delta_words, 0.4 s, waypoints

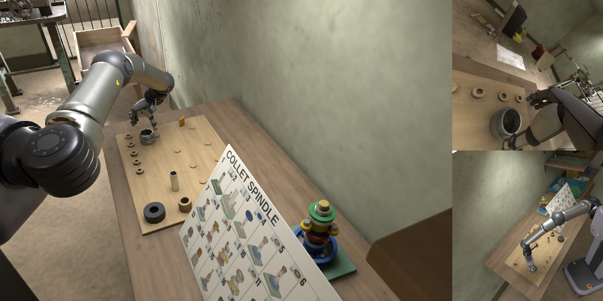R -300 646 959, 0 100 0, -94 0 34, 74, tips 13 -4 104, 18 82 105, 3 83 105, -10 84 102. Base. Camera 730, -1 62 78, 100 1 0

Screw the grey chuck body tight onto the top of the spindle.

R right 3 down 50 near 1 ccw 1 close 1t500500500i500500500m500500500r500500499 B500500500
